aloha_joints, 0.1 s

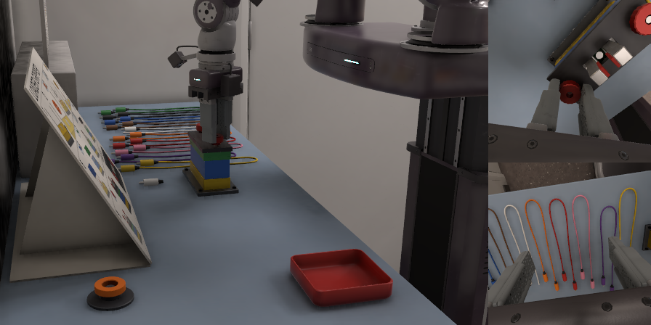R joints 52 11 25 122 0 22 -52, 234 -414 1059, 0 0 -100, 0 100 0, 94. L joints -45 38 26 94 0 23 164, 339 -88 964, 0 0 -100, -87 -50 0, 27. Torso joints 835. Base. Camera 671 1015 1264, -32 -90 -29, -94 33 1
[-0.779, 0.655, 0.449, 1.641, 0.003, 0.394, 2.866, 0.28, 0.909, 0.184, 0.442, 2.138, -0.004, 0.377, -0.906, 1.00, 0.835, 0.000, 0.000, 0.000]

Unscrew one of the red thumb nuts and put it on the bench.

[-0.777, 0.658, 0.447, 1.638, 0.009, 0.399, 2.896, 0.24, 0.909, 0.185, 0.442, 2.138, -0.004, 0.377, -0.906, 1.00, 0.835, 0.000, 0.000, 0.000]
